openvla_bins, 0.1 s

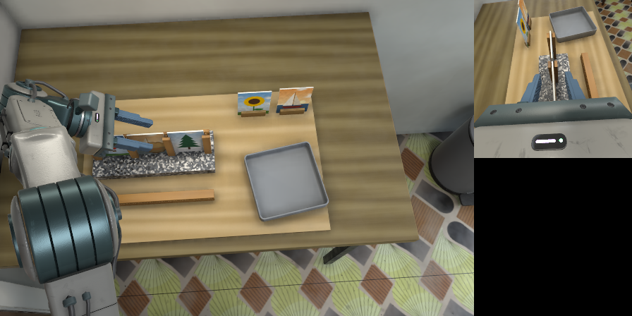R -182 -46 845, 79 18 59, 7 93 -37, 42. Base. Camera 893, 0 -37 -93

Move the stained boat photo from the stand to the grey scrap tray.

128 128 128 128 128 128 5 128 128 128
